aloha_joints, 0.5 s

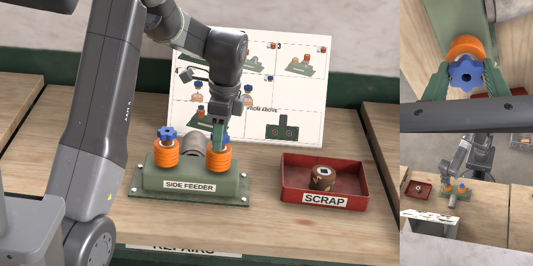R joints 16 35 84 0 61 -100, 518 -201 137, -1 0 -100, 99 -11 -1, 42. Torso joints 443. Base. Camera -588 -250 833, 85 7 -52, 12 -99 6
[0.283, 0.615, 1.474, -0.001, 1.056, -1.743, 0.38, 0.443, 0.000, 0.000, 0.000]

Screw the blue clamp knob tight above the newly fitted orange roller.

[0.283, 0.610, 1.482, -0.003, 1.047, -0.591, 0.30, 0.443, 0.000, 0.000, 0.000]
